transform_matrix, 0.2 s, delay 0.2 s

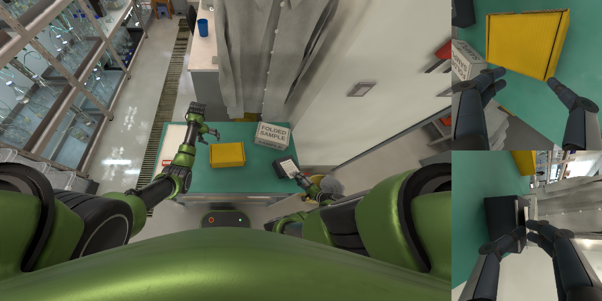R 356 -404 96, 82 52 -21, 18 11 98, 0, tips 0 -8 145, 12 7 145, -12 6 145. L 564 84 141, -12 -51 -85, -15 86 -49, 67, tips 0 43 146, 12 -42 147, -12 -42 147. Base. Head 0 63. Camera 97 -1 931, 45 0 -89, 0 -100 0
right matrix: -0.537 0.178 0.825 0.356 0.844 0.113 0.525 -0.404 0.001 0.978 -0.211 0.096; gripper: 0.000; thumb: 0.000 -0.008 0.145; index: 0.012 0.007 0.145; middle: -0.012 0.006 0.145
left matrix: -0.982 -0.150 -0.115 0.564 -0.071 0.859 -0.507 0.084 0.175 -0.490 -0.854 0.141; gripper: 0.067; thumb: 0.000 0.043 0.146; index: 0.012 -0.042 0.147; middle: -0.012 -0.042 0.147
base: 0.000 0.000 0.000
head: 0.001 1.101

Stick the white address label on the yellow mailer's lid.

right matrix: -0.525 0.187 0.830 0.377 0.851 0.119 0.511 -0.382 -0.003 0.975 -0.222 0.145; thumb: 0.000 -0.006 0.144; index: 0.012 0.004 0.144; middle: -0.012 0.005 0.145
left matrix: -0.982 -0.149 -0.115 0.564 -0.071 0.859 -0.508 0.084 0.174 -0.490 -0.854 0.141; gripper: 0.032; thumb: 0.000 0.024 0.146; index: 0.012 -0.022 0.147; middle: -0.012 -0.023 0.147
head: 0.002 1.101
